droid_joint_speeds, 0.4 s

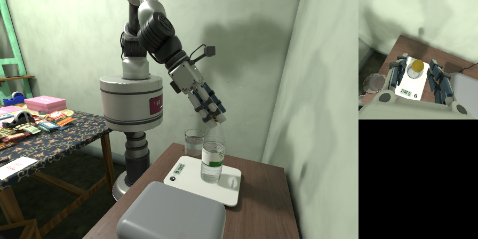R joints 48 45 90 61 39 75, 549 -371 232, 64 11 -76, 16 -99 0, 60. Torso joints 181. Camera 629 -830 392, -35 86 -37, 92 38 3

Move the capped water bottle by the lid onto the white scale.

[0.02, -0.06, 0.03, -0.03, 0.03, 0.03, 0.50, 0.000]
